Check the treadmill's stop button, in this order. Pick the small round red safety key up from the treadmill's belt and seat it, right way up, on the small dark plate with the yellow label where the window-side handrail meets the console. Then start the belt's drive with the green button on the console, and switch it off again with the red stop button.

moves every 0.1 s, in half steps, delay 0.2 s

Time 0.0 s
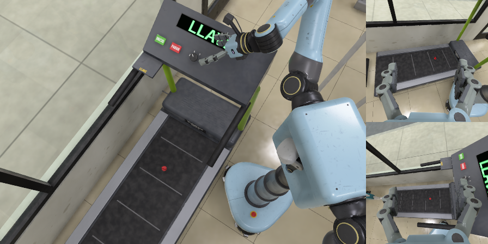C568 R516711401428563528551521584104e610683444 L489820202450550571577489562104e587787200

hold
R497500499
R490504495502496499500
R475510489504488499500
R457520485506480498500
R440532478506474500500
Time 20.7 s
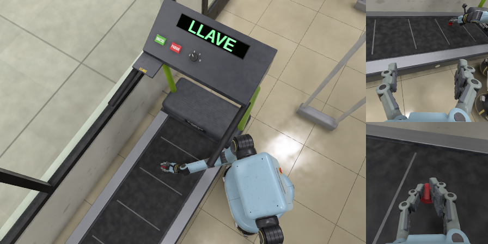C568 R439999368422558524529500596012e555968367 L489974202450550571577488562104e593942185

R546486506504490505500
R573484505503486509500
R592486505502482512500
R601490506501480510500
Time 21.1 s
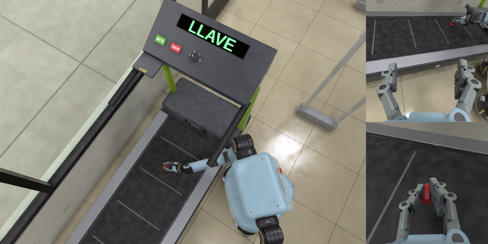C568 R448999369419556520524499597012e566969370 L489974202450550571577488562104e593942185

R602492508503480508500
R603490506503478508500
R602486504502476506500
R602480502501474504500
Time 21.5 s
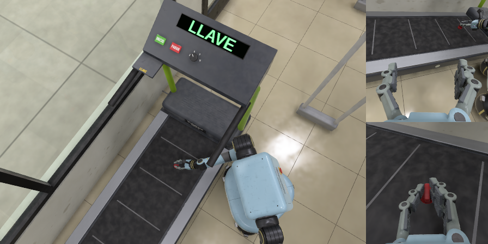C568 R470999370414551508509498600012e589965379 L489974202450550571577488562104e593942185

R601476498501472504500
R599470494501472504500
R598464491501470502500
R596458483500468500500
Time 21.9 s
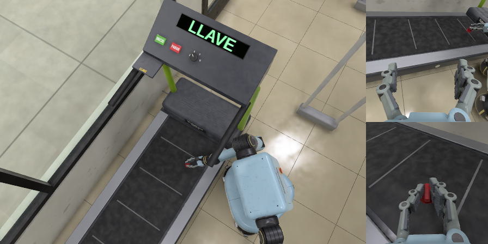C568 R495999370413549490487497599012e608955389 L489973202450550571577488562104e593942185

R591454476500468500500
R586452467500468500500
R581454458500468500500
R580454448500468500500
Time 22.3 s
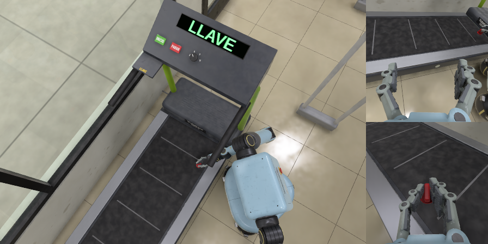C568 R512999365417549473467496594012e622941399 L489973202450550571577488562104e593942185

R580456444501468497500
R579458440501468497500
R577460434499468498500
R578464432499468496500
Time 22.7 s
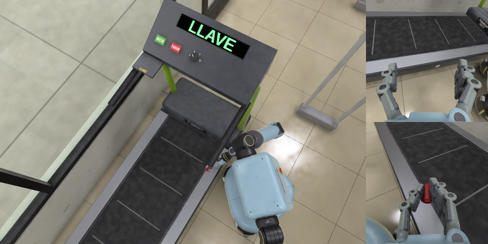C568 R530999354426551456447495585012e632929400 L489973202450550571577488562104e593942185

R580468431501466496500
R585476434503466495500
R587484439502468493500
R575490454501474491500
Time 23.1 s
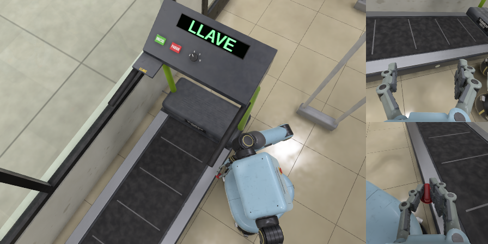C568 R547998340439553442429496570012e642920390 L489973202450550571577488562104e593942185

R557496468500482494500
R532500483501490496500
R513500494
hold
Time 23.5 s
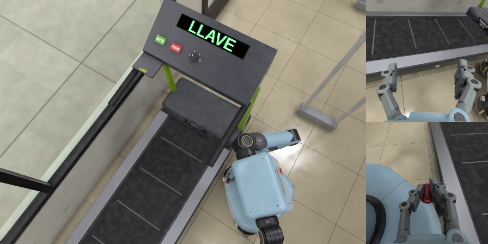C568 R559997333449557435421498561012e647914382 L489974202450550571577488562104e593942185

R502500499
hold
hold
R500496500 L500494500
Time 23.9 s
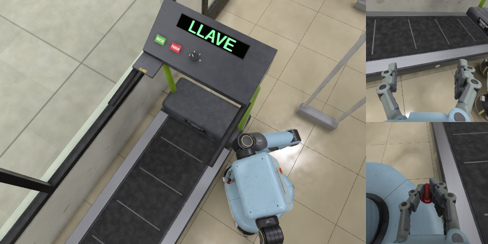C568 R559997332450557435420498560012e647914382 L489973202450550571577488562104e593942185

R498490501e499496504 L500486500e501490502
R498482501e502490506 L500478500499500503500e499484504
R497472499499500503500e505484503 L500470500e498476507
R499466498e507478502 L500466500e499472509
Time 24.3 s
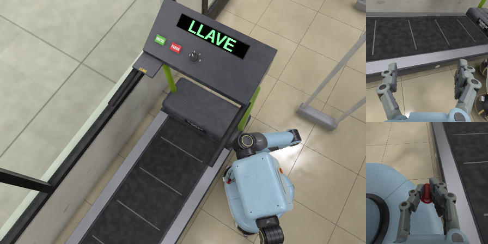C568 R559994332450557435420498560012e647912382 L489970202450550571578490562104e593940185

R500458500e508472504 L500456500e497466509
R500452500e510466505 L500450500e498462507
R500448500e511464503 L500446500e497460505
R500450500e509466503 L500450500e498460507
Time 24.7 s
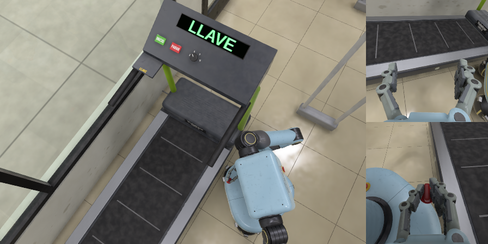C568 R559986332449556434420498560012e649906383 L489961202450549571578490562104e593932186

R500456500e508470504 L500456500e497462509
R500460500e507472502 L501460502e497464509
R500460500e507472502 L501458502e497464509
R500456500e507470502 L500456500e498460507
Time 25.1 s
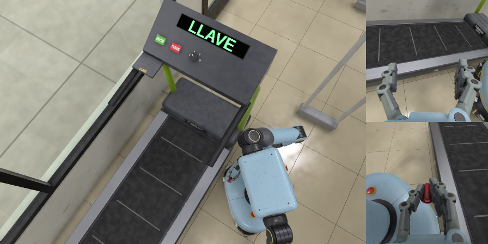C568 R559976332449556435420498560012e651899383 L489951202450549571578490562104e592924188

R500458500e507470502 L500458500e497462509
R500462500e505472503 L500462500e497462509
R500460500e505470503 L500458500e497460509
R502454499e507466502 L500454500e498458507
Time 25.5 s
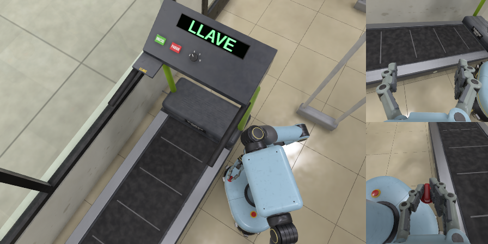C568 R558966332449556434420498560012e653893383 L489941202450549571578490562104e592916190

R502456499e507468502 L500456500e498460507
R500460500e505470503 L500462500e498462507
R500460500e503472503 L500462500e498462507
R500460500e505470503 L500460500e498460507
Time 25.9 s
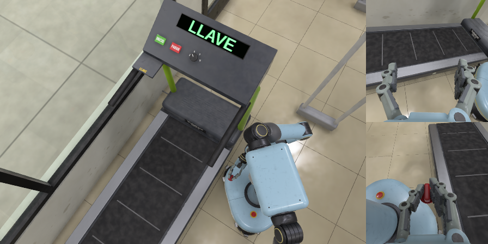C568 R559957332449556434420498560012e654886384 L489932202450549571577490562104e591907191

R500460500e505470503 L500460500e498460507
R500462500e503470503 L500462500e498460507
R500462500e503470501 L500464500e498460507
R500460500e505468503 L501460502e498458507
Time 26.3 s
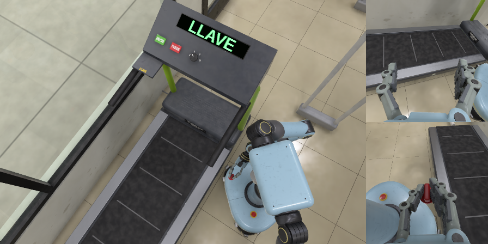C568 R559950332449556434420498560012e655880384 L489925202450549571578490562104e590899193

R502458499e505466503 L503458501e498458507
R502456499e505466503 L502456499e497456505
R500458500e503466503 L500458500e497458505
R500460500e503468503 L500460500e497458505
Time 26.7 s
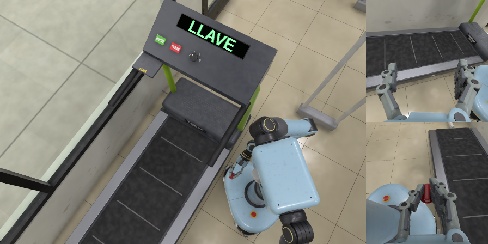C568 R559941332449556434420498560012e656872384 L489916202450549571578490562104e590889194

R502460499e503468503 L500460500e497458505
R502458499e503466501 L500460500e497458505
R500460500e503468501 L500462500e497458505
R500460500e503468503 L501462502e497458505
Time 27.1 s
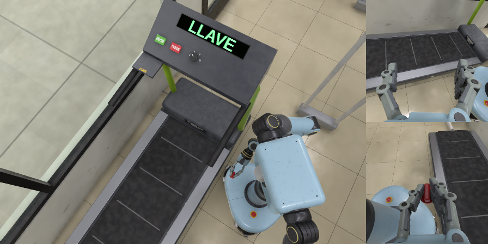C568 R559932332449556434420498560012e657865384 L489908202450550571578490562104e589880195

R500460500e501466504 L501462502e497458505
R501462502e501466502 L502464499e497456505
R503470501501500497500e498468501 L502470499499500498500e496456508
R502476499e498476501 L500476500e496466506
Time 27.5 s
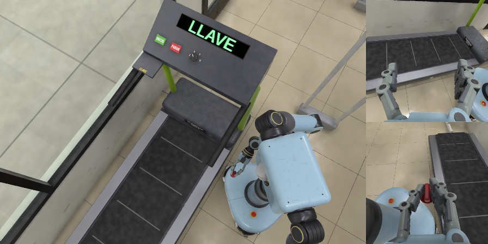C568 R559924332449556434420498560012e658858384 L489900202450549571578489562104e589871197

R500484500e500486500 L500484500e497480503
R500492500
hold
hold
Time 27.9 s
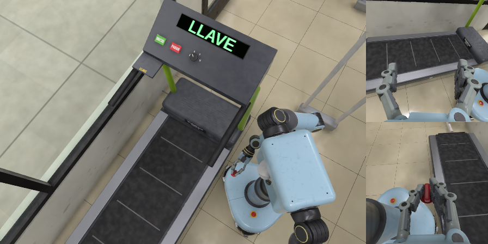C568 R559921332450557435420498560012e658854384 L489897202450550571578489562104e588866197

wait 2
R500496500
R500492500e499494503 L500492500e500494500
R500484500e499488503 L500482500e498484501
R500476500e501480502 L500474500e499474503
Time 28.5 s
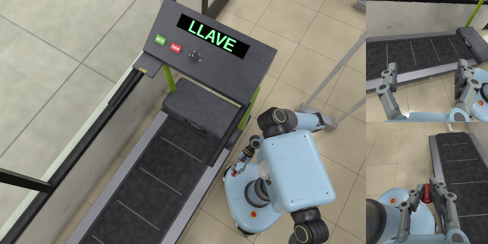C568 R559920332450557435420499560012e658854384 L489897202450550571577489562104e588866197

R500470500e501474502 L501468502e499468503
R500462500e501468502 L501462502e499462503
R500454500e503464501 L500454500e499456503
R500448500e505460503 L500448500e500454500
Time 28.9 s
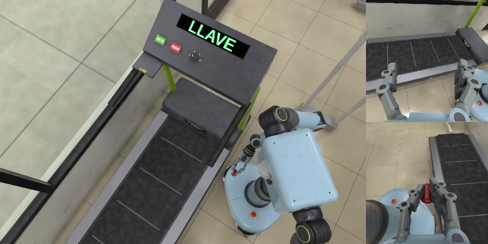C568 R559913332450557435420499560012e658848384 L489889202450550571578489562104e588859198

R500450500e503460503 L500450500e500456500
R500454500e503462503 L500454500e501456502
R500458500499500503500e501462502 L500458500e499456503
R500460500e501462502 L500458500e499456503
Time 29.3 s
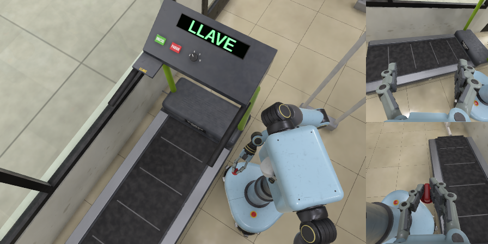C568 R559904332450557435420499560012e659840385 L489880202450550571577489562104e588850198

R500458500500500500500e501462502 L500458500e499456503
R500456500e502462499 L500456500e499456503
R500458500e502462499 L500458500e499456503
R500458500e501462502 L500458500e499456503
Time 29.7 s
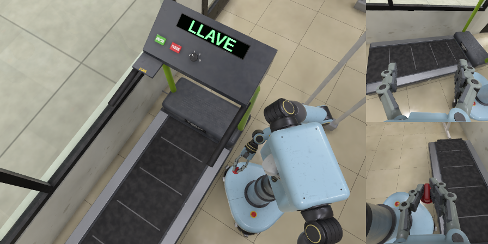C568 R559895332450556434420498560012e659832385 L489871202450550571577489562104e588840199

R500460500e501462502 L500458500e499456503
R503456501e503460501 L500456500e501456502
R502458499e503460501 L501458502e501458502
R500460500e500462500 L501460502e501458502
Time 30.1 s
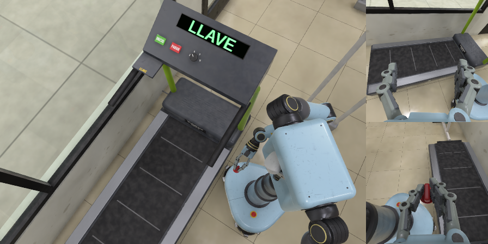C568 R559886332450556434420498560012e660823385 L489862202450550571577489562104e587831199

R500458500e500462500 L500458500e501458502
R500456500e501460502 L500458500e500458500
R500460500e500462500 L502460499e499458503
R500458500e500460500 L502460499e499458503
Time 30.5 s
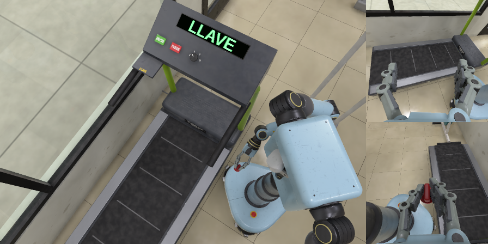C568 R559876332450556434420498560012e660815385 L489852202450550571577489562104e587822199

R500460500e501460502 L500460500e499458503
R501458502e501460502 L500458500e499458503
R500458500e501460502 L501458502e500458500
R502458499e500460500 L500458500e500458500
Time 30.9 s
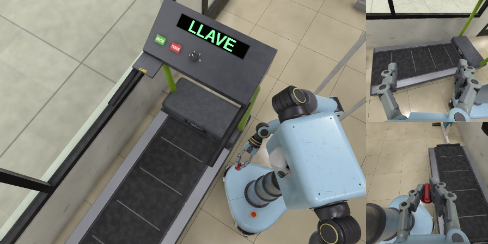C568 R559868332450556434420498560012e660806385 L489844202450550571577489562104e587812199

R502460499e500460500 L500460500e498458501
R500458500e500460500 L500458500e498458501
R500458500e500460500 L501458502e500458500
R500460500e498460501 L500460500e500458500
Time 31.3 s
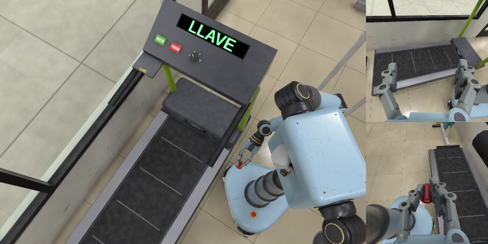C568 R559859332450556434420498560012e660797385 L489835202450550571577489562104e587803200

R500458500e499460503 L500460500e500458500
R500456500e501460502 L500458500e500458500
R501460502e500460500 L500460500e500460500
R501468502e498462501 L500466500e499460503
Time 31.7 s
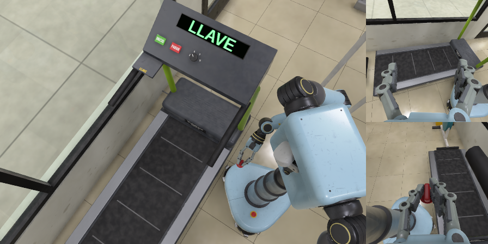C568 R559849332450556434420498560012e660789385 L489826202450550571577489562104e587794200

R500476500e496468499 L500474500e497464503
R500484500e497480499 L500484500e499476503
R500492500
hold
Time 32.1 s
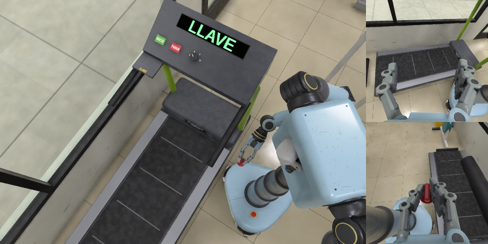C568 R559844332450556434420498560012e660782385 L489820202450550571577489562104e586787200

hold
hold
hold
R492484513495506504500
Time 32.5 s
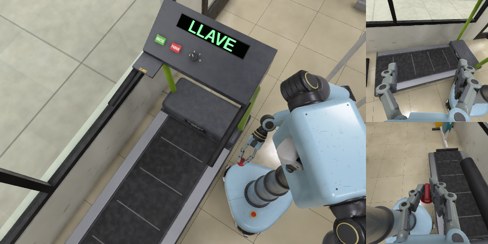C568 R559844332450556434420498560012e660782385 L489820202450550571577489562104e586787200

R480466528488512508500
R468446544483518512500 L501496502
R459434554480524515500
R453428560480528515500
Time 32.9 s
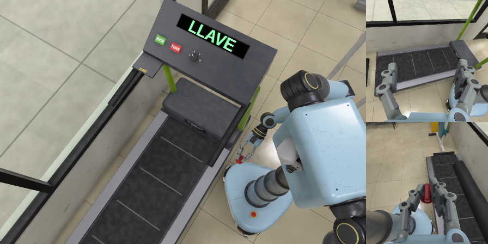C568 R555837338442549435425499566012e658779396 L489820202450550571577489562104e586787200

R446426564480530515500
R439432571483532512500
R434442575488534508500
R435456570492532503500
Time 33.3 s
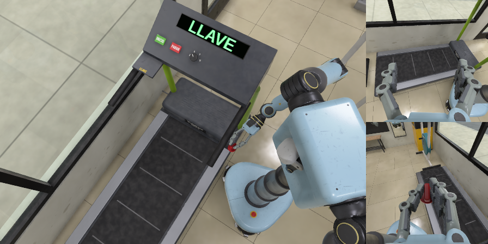C568 R542821353424533444441504581012e650771420 L489820202450550571578489562104e587787200

R439470563496530499500 L500500500
R437482563500530494500
R427488573503532491500
R419496580504534488500
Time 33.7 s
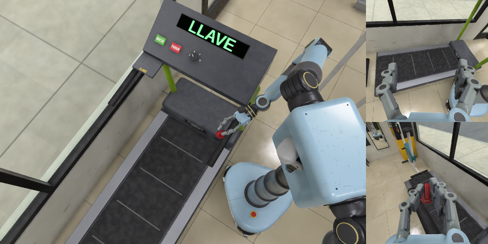C568 R529815367415534459460508591012e633765438 L489820202450550571577489562104e587787200

R418502582506534487500
R417502580509534489500
R418500578509534489500
R418498578505534490500
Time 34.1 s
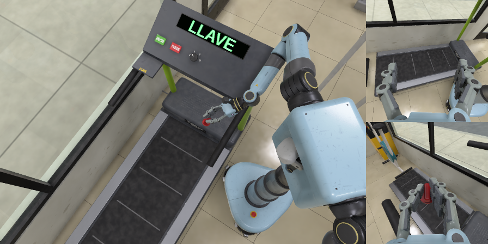C568 R513816382412543478479507598012e609758450 L489820202450550571577489562104e587787200

R418496578504532492500
R416492578504532492500
R418488578502532493500
R423486578501530496500
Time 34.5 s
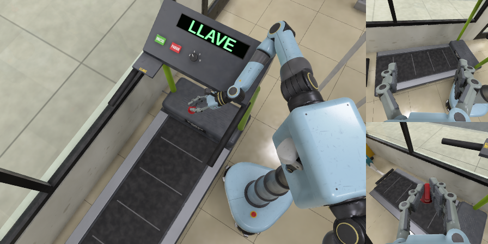C568 R495816398413550500503504600012e596758451 L489820202450550571577489562104e587787200

R426484582501528496500
R429484585500528494500
R432482586498528494500
R434480587498526494500
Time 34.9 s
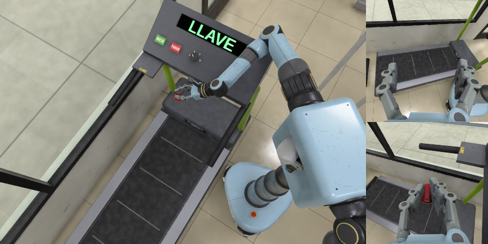C568 R479813416418554518524503597012e588761450 L489820202450550571577489562104e587787200

R439480588499526496500
R441482589499526496500
R442486593499526498500
R443492595498528501500
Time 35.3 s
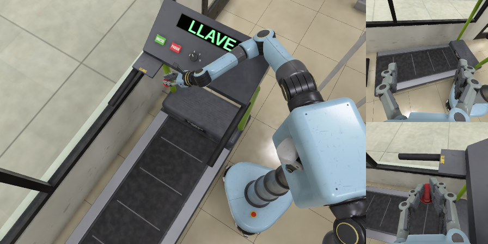C568 R465810435425558533542503591012e581766446 L489820202450550571577489562104e587787200

R442502593498530501500
R443514589500532500500
R441530583503534501500
R444542573504534499500
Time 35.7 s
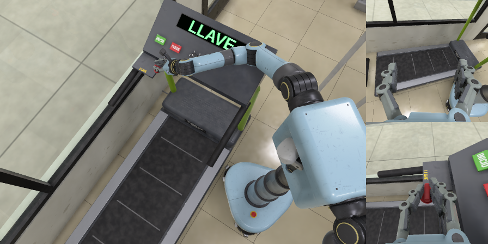C568 R453810455434559547560504580012e569777436 L489820202450550571577489562104e587787200

R448548559504532499500
R460542543504526499500
R475530527503518497500
R488516515503510497500
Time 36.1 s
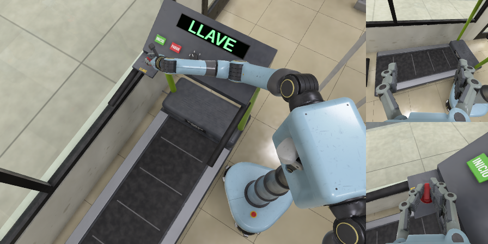C568 R441820470449559562578501563012e550782419 L489820202450550571577489562104e587787200

R496506506502504499500
R497502499
hold
hold
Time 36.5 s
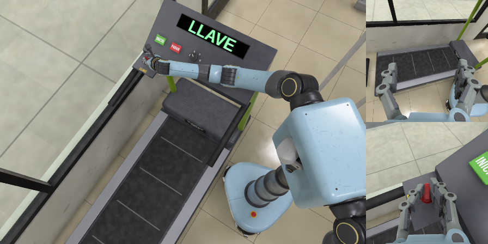C568 R440822472451559564580500560012e545780416 L489820202450550571577489562104e587787200

R500500500
R501502502
R501506502
R499508503
R499508503500502500500
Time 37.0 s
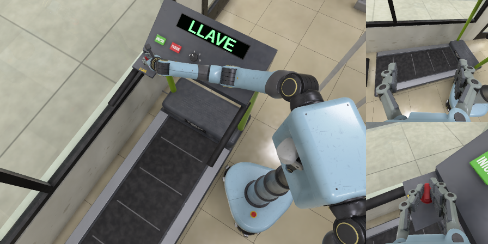C568 R440822472451559564580500560012e544780415 L489820202450550571577489562104e587787200

R499508503
R499510503
R499510503
R501510502
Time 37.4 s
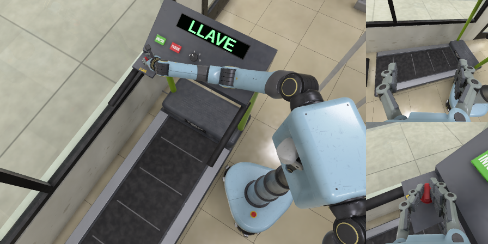C568 R439824473452559565580500560012e543780414 L489820202450550571577489562104e587787200

R500510500
R500510500
R498510501
R499508503
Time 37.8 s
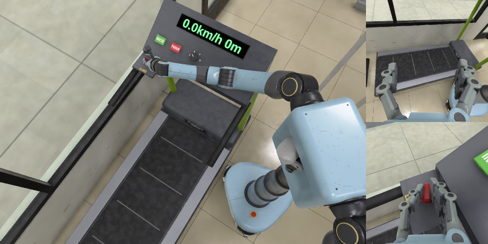C568 R439827473452559565580500560012e542780413 L489820202450550571577489562104e587787200

R501508502
R502510499
R502512499
R502498499
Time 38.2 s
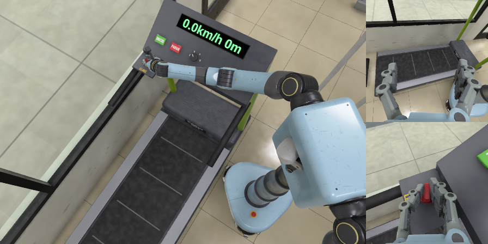C568 R439829473451559565580500560012e540779412 L489820202450550571577489562104e587787200

hold
hold
hold
hold
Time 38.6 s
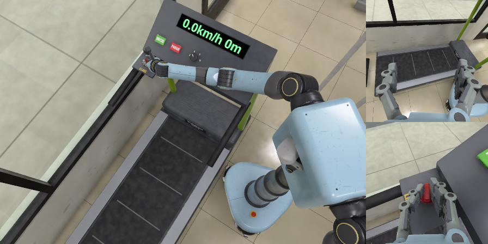C568 R439829473452559565580500560012e541779412 L489820202450550571577489562104e587787200

hold
R501500502500500500522
hold
hold
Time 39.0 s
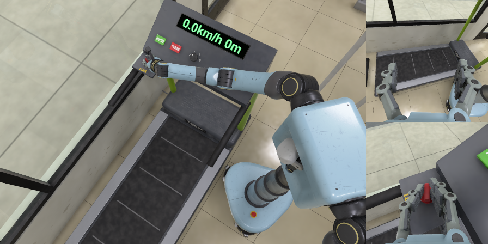C568 R439829473452559565580500560012e541779412 L489820202450550571577489562104e587787200

hold
hold
hold
R502494499502500499500
